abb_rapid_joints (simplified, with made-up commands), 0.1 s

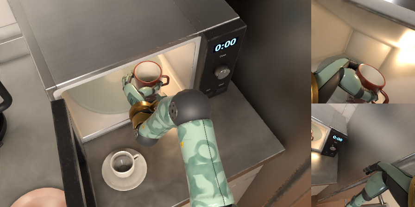R joints 151 5 84 81 114 91 -105, 341 30 339, 0 0 -100, 100 0 0, 81, tips 13 -10 103, 18 89 104, 3 90 105. L joints 116 24 -31 101 -12 64 99, 476 452 93, 93 -16 -33, -17 -98 0, 64, tips 13 -1 105, 18 -78 106, 3 -78 105. Torso joints 763. Camera -44 255 823, 52 17 -84, 32 -95 0
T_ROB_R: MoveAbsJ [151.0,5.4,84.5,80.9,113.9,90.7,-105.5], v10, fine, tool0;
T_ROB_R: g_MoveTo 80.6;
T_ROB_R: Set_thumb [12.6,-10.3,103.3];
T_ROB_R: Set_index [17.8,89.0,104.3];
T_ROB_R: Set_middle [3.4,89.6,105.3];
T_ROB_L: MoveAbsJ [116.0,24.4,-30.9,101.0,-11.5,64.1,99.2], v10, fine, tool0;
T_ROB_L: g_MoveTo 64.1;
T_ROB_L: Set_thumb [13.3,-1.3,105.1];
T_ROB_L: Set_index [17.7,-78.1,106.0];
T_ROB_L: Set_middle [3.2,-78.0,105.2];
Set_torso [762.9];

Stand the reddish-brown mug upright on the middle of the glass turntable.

T_ROB_R: MoveAbsJ [151.0,5.5,84.5,80.7,114.0,90.9,-105.7], v10, fine, tool0;
T_ROB_L: MoveAbsJ [112.1,26.9,-31.3,88.1,-8.2,54.2,101.6], v600, fine, tool0;
T_ROB_L: g_MoveTo 49.2;
T_ROB_L: Set_thumb [16.0,-31.6,102.9];
T_ROB_L: Set_index [17.5,-61.1,106.1];
T_ROB_L: Set_middle [4.1,-65.7,104.1];
Set_torso [761.9];
